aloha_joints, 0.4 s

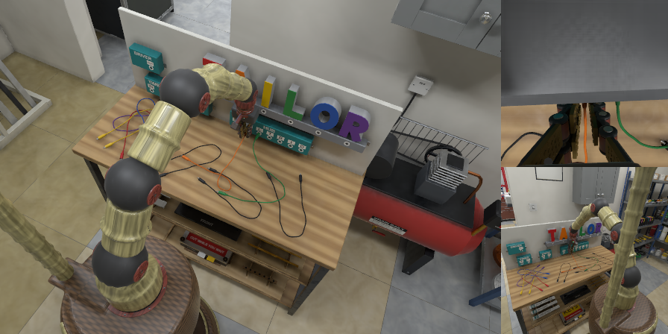R joints 3 28 28 77 1 36 -4, 731 -29 74, 19 0 -98, 0 -100 0, 11. Torso joints 219. Base. Camera -144 -344 1164, 55 17 -82, 41 -91 9
[0.048, 0.491, 0.480, 1.344, 0.019, 0.633, -0.062, 0.08, 0.219, 0.000, 0.000, 0.000]

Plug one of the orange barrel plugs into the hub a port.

[0.047, 0.503, 0.475, 1.325, 0.022, 0.621, -0.064, 0.00, 0.219, 0.000, 0.000, 0.000]
